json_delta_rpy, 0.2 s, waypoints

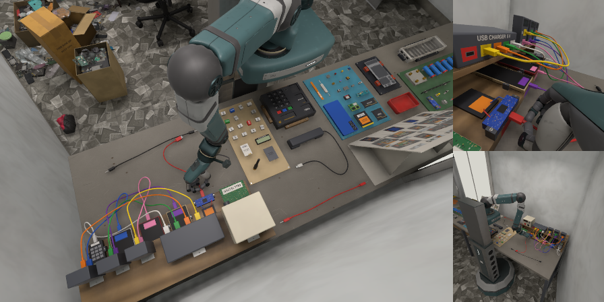R 317 -345 826, 48 -1 -88, 0 -100 1, 0, tips 16 37 106, 19 52 108, 6 43 70. Base. Camera 520 -355 1690, -33 18 -93, 40 92 3

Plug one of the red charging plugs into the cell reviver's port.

{"arm": {"position": {"x": 5.0, "y": -1.8, "z": -1.1}, "rotation": {"roll": -0.1, "pitch": 0.0, "yaw": 0.4}, "grip": 0.01, "thumb": {"thumb_x": 2.6, "thumb_y": 6.9, "thumb_z": -2.9}, "index": {"index_x": 1.5, "index_y": -7.4, "index_z": -4.0}, "middle": {"middle_x": 0.0, "middle_y": 0.0, "middle_z": -0.7}}}
